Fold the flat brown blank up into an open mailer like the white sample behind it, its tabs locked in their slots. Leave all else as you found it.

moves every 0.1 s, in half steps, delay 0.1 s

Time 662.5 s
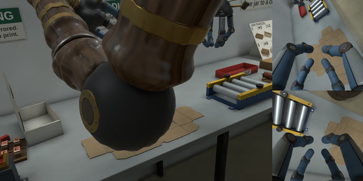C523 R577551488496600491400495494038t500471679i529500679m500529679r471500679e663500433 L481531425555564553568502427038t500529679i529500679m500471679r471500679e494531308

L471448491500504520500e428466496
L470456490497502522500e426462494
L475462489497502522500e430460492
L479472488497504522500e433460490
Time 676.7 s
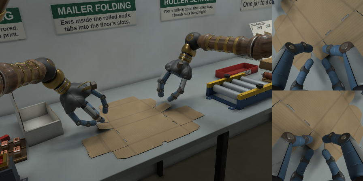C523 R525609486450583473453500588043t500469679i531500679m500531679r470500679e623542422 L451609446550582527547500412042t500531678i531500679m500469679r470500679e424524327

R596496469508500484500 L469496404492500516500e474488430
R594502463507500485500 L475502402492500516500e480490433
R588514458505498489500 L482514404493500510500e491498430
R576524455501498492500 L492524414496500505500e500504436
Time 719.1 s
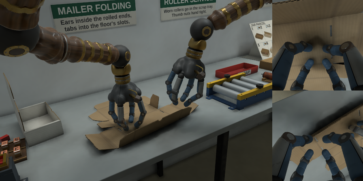C523 R535600456472596500426479564043t500468679i531500679m500531679r469500679e647485460 L481620449503600498472499404042t500532679i533501680m499470678r469502678e434512364

R521502519486526498500e514498495 Lm508487505r479494507
R521502522486528498500 Li500498500
R521502519486526498500 Lt500508503r479494508
R514500512492516499500 Lr478493508
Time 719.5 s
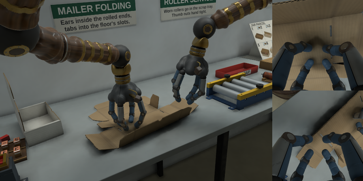C523 R540600460473596495441487580043t500468679i531500679m500531679r469500679e652486458 L481620449503600498472499404042t500531679i533500680m499470679r469501678e434512364

R504500505497506500500 Li499499500m509487505
Lm509486505
Li498500499
R497500500502498499500 L503538490t500508502r478493508
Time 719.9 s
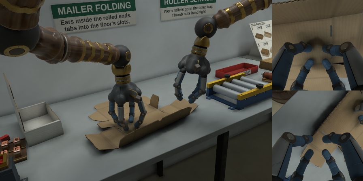C523 R542600462473596493447491585043t500468679i531500679m500531679r469500679e654486457 L481620448503600498472499404042t500531679i533499680m500470679r469501678e433512364

R491498494507488500500 L501522492i498501499r478492508
R485496489514478502500 L500504493t500507502m509485505r477492508
R479494485518474501500 L491500511496490495500e507496512
R480494483518472501500 L480502530498478497500t500495499m504491503
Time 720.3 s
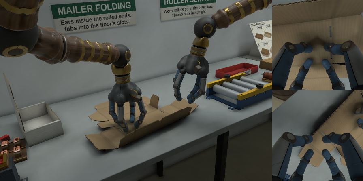C523 R541600461473596496440486579043t500468679i531500679m500531679r469500679e653486458 L481619448503600497472498404054t500538681i531499679m505464681r466498681e433512363

R480494483518472501500 L482510523498482497500t500494498m499497501r483496504
R481494484518472501500e475490513 L492520506t500494498m495503499r487498503
R480494483520472500500e473488514 L495534496m499505498r489498503
R480496483519472499500 L496546495m497506498r490497503
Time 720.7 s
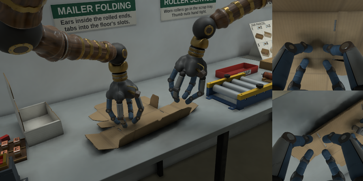C523 R537599458472596504425475562043t500468679i531500679m500531679r469500679e649484460 L478618453504600497483498401054t500533679i531500679m510459682r462498682e434511366

R478498484519474499500 L500546493m495507498r490497504
R479498485519474499500 L502544489m492507499
R478496484518472497500 Lm490507499r489495505
R478496484518474497500 Lm490506500r489495506
